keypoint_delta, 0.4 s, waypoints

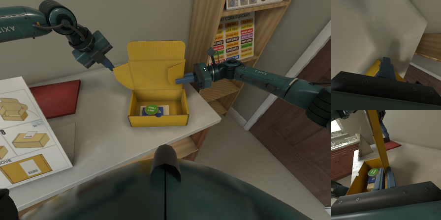R 53 346 449, -98 21 -4, -4 0 100, 7. L -210 296 465, 25 89 37, 76 -42 49, 0. Base. Head 0 50. Camera 472, 0 77 64, 100 0 0

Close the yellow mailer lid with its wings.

R500500500500500500500500500 L544503445486496515486496516 B500500500 E500500
